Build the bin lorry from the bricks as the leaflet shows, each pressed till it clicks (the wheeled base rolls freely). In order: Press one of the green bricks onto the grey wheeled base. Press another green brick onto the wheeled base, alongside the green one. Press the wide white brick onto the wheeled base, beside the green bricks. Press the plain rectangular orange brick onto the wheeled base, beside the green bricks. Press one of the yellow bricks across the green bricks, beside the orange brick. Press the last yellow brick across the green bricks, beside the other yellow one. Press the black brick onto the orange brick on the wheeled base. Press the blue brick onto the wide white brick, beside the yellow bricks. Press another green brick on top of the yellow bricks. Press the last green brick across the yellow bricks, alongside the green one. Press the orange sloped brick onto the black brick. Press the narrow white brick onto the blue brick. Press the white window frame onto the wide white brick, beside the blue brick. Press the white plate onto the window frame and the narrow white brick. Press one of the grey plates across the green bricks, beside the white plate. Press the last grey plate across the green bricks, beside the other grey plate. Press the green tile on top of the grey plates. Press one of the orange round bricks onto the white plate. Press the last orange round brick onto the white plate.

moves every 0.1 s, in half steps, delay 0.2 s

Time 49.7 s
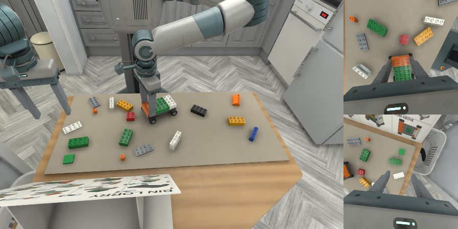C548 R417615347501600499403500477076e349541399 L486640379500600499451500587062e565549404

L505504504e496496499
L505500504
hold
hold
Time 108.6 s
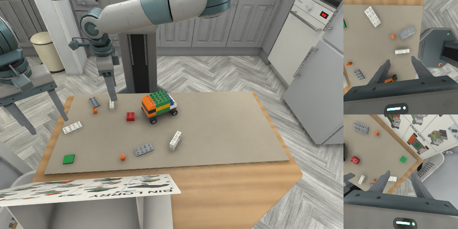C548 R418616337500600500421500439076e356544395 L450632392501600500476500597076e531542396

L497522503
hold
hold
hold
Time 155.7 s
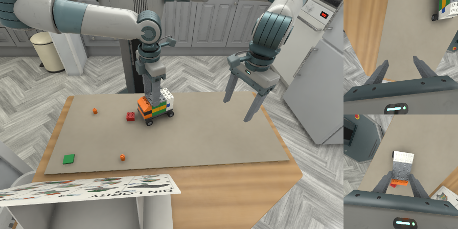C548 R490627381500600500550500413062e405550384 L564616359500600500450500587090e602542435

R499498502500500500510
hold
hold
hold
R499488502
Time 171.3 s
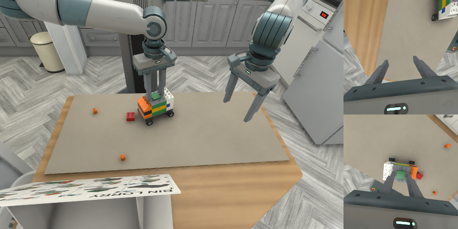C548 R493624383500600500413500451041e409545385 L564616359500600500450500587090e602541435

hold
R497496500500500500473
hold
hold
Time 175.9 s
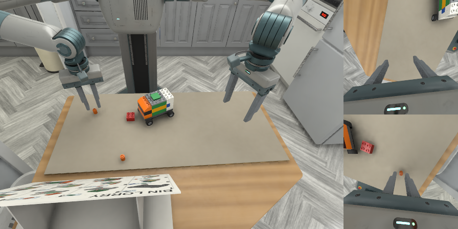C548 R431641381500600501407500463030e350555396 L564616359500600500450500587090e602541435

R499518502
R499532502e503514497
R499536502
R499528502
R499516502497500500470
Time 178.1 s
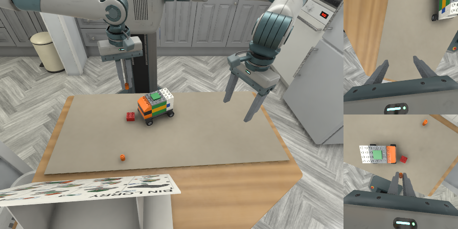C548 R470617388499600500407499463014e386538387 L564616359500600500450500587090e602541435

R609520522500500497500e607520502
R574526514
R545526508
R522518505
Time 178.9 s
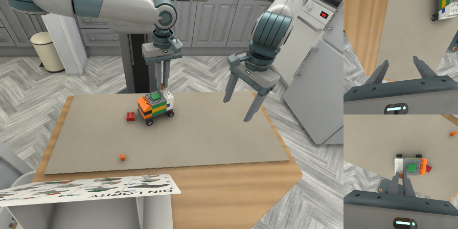C548 R500621393500600500407500463014e416541387 L564616359500600500450500587090e602541435

hold
hold
hold
hold
hold
hold
R497498500
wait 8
R496500502
hold
hold
R496500502
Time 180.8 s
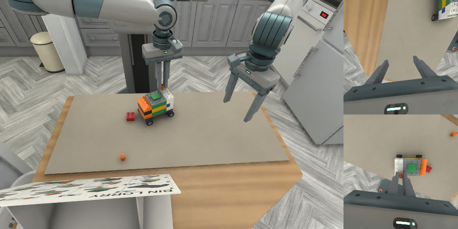C548 R500622393500600500407500463014e416541386 L564616359500600500450500587090e602541435

R496502502
R499506502
R499512502
R499516502
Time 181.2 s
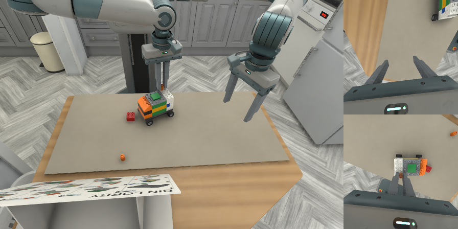C548 R499622393500600500407500463014e415541386 L564616359500600500450500587090e602541435

hold
hold
R497512500
R497508500
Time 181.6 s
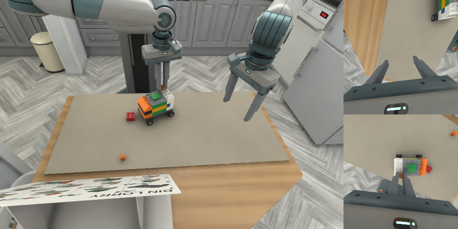C548 R499623393500600500407500463014e415542386 L564616359500600500450500587090e602541435

hold
hold
hold
R497502500
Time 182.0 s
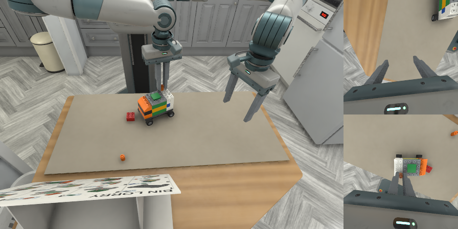C548 R499623393500600500407500463014e415542386 L564616359500600500450500587090e602541435

R499496502
hold
R499494502
hold
hold
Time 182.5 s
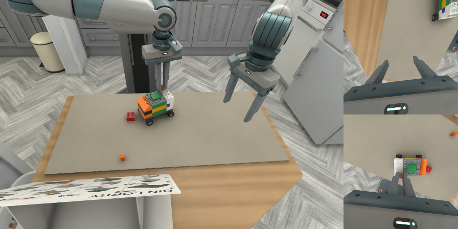C548 R499623393500600500407500463014e416542386 L564616359500600500450500587090e602541435

hold
R499498502
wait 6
R497500503
hold
hold
R499502502
R499504502
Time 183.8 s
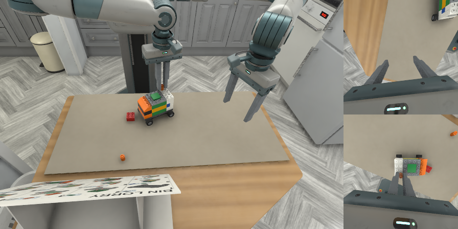C548 R499622393500600500407500463014e416542386 L564616359500600500450500587090e602541435

R499510502
R499514502
R497514503
R497508503
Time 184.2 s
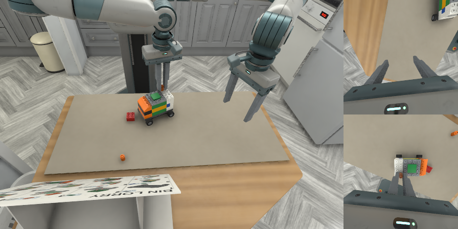C548 R499623393500600500407500463014e416542386 L564616359500600500450500587090e602541435

R496504502
R496500502
hold
hold
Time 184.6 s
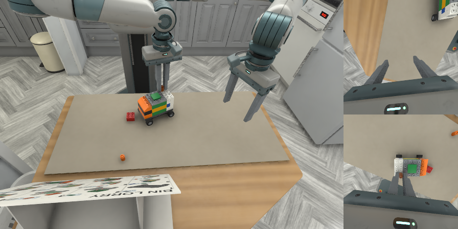C548 R499624393500600500407500463014e416543386 L564616359500600500450500587090e602541435

hold
hold
R497500503500500500512
hold
hold
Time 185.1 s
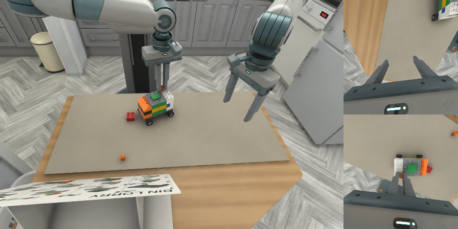C548 R499624393500600500407500463014e415543386 L564616359500600500450500587090e602541435

R499498502
R499486502
R499468502
R495452491
R484446472
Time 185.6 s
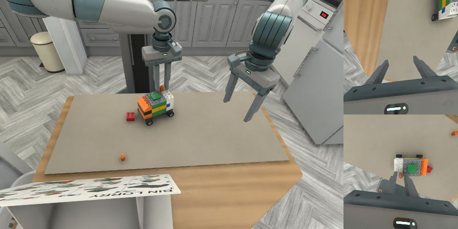C548 R499624393500600500407500463026e416543386 L564616359500600500450500587090e602541435

R468452438500500500504
R451462403
R436476373
R426490357
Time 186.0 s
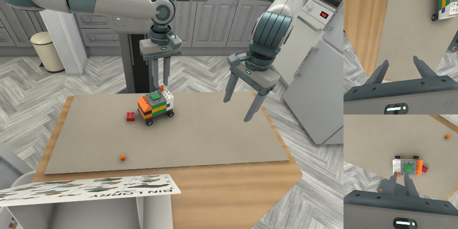C548 R498616389500600500407500463030e413539387 L564616359500600500450500587090e602541435

R424506350
R423520348
R424534350
R426550354497498500500
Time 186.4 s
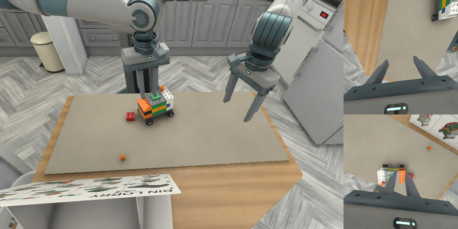C548 R487614367500600501407500463030e404541386 L564616359500600500450500587090e602541435

R433566365
R442584382
R454592408
R467594436
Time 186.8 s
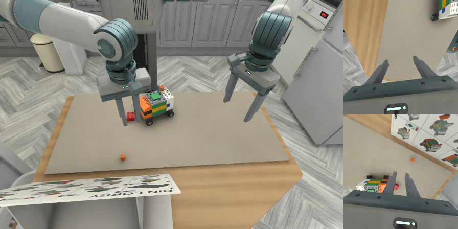C548 R475621343500600501407501462030e401548384 L564616359500600500450500587090e602541435

R479582462
R490564481
R495540493
R498522499
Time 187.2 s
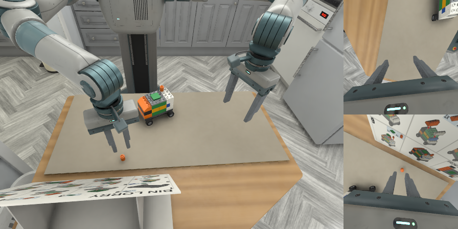C548 R469636330500600501408500462030e403558384 L564616359500600500450500587090e602541435

hold
hold
hold
hold
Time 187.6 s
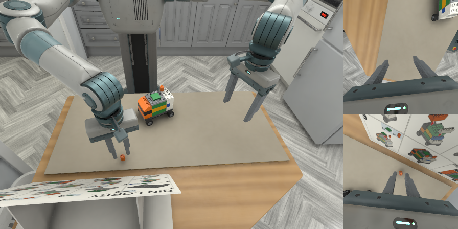C548 R468641329500600500408500462030e404561383 L564616359500600500450500587090e602541435

R499506502
R499516502
R497530503
R497538503
R497530503
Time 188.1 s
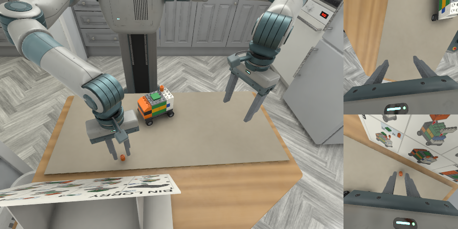C548 R469643328500600500408500462030e404562384 L564616359500600500450500587090e602541435

R499516502500500500470
hold
hold
hold
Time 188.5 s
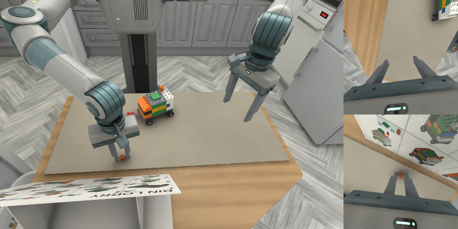C548 R469648328500600500408500462015e404565384 L564616359500600500450500587090e602541435

R497496503
R499476504
R502450510
R514414524
R527390543
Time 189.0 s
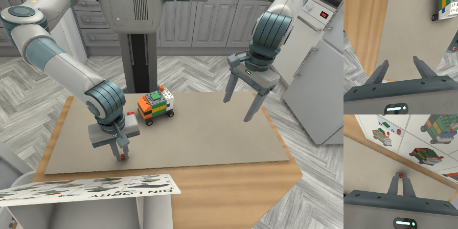C548 R469646329500600500408500462014e404565384 L564616359500600500450500587090e602541435

R545382571e505424504
R560388594
R574408615
R582426630
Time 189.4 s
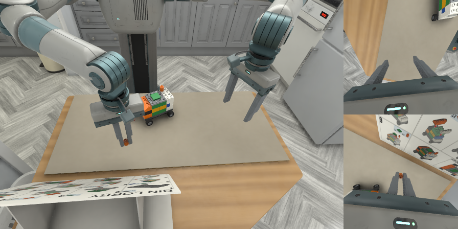C548 R474630336500600499408500462014e403555384 L564616359500600500450500587090e602541435

R589448638
R589464640
R587482636
R584494628
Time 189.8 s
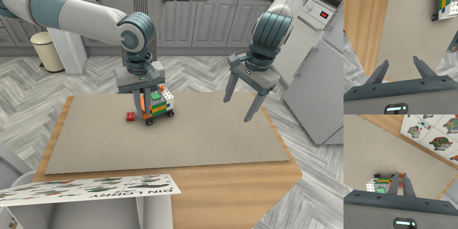C548 R487618356500600499408499462014e406545385 L564616359500600500450500587090e602541435

R570508610
R557518591
R539524563
R524524540
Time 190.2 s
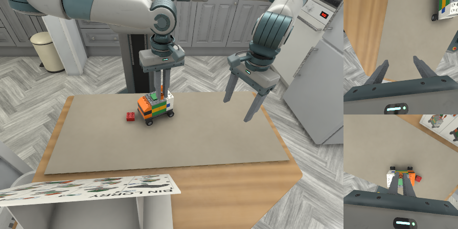C548 R501617376500600499408499462014e416542386 L564616359500600500450500587090e602541435

R510518519
R502510510
hold
hold
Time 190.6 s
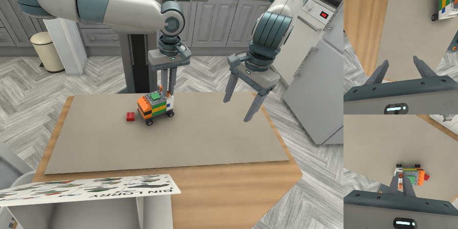C548 R505621382500600500408500462014e421543387 L564616359500600500450500587090e602541435

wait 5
R497500500
R498502499
hold
R497502500
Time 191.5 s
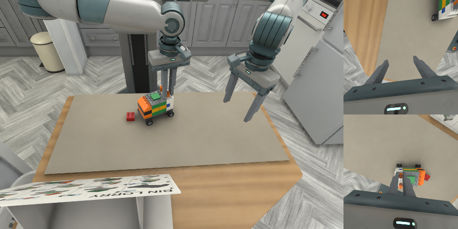C548 R505622382500600500408500462014e421544387 L564616359500600500450500587090e602541435

R499502502
R497506503
R499510502
R499514502
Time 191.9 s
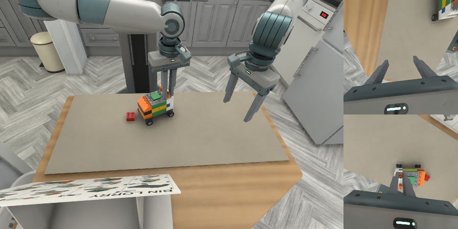C548 R505622382500600500408500462014e421544387 L564616359500600500450500587090e602541435

R497514503
hold
R497504503
R497502503
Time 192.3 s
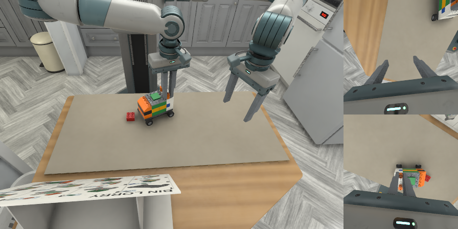C548 R505624382500600500408500462014e421545387 L564616359500600500450500587090e602541435

R497500503
hold
hold
hold
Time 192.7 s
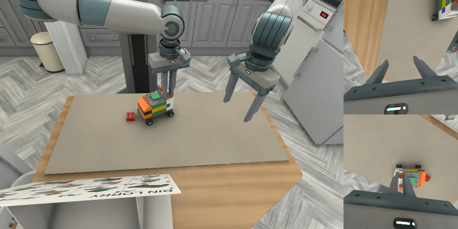C548 R505624382500600500408500462014e421545387 L564616359500600500450500587090e602541435

R499500502500500500512
hold
hold
hold
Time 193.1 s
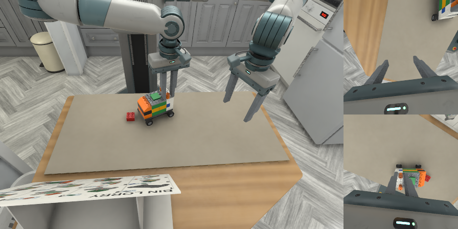C548 R505624382500600500408500462026e421545387 L564616359500600500450500587090e602541435

R497486503
R497466503
R489434504
R477402509
R451386519500500500540
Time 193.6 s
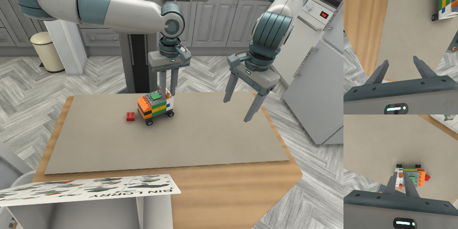C548 R505621382500600500408500462026e421544387 L564616359500600500450500587090e602541435

R416388532500500500540
R389406541500500500540
R374430546502500501523
R378454545e387466508
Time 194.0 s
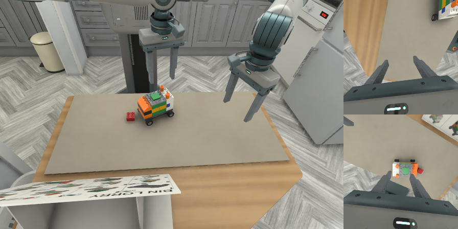C548 R497604385500600499408500462078e414534388 L564616359500600500450500587090e602541435

R392472540
R414484533
R436490528
R458494520
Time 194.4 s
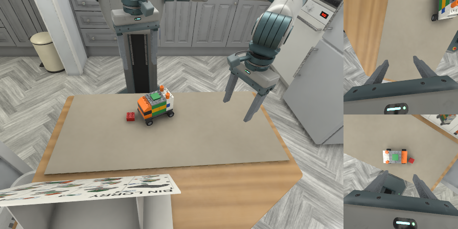C548 R478596392500600499408500462090e395527389 L564616359500600500450500587090e602541435

hold
hold
R496500502
hold
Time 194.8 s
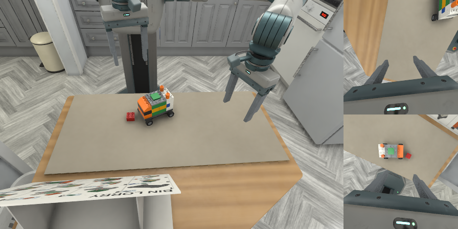C548 R472596395500600500408500462090e387526390 L564616359500600500450500587090e602541435

hold
hold
hold
hold
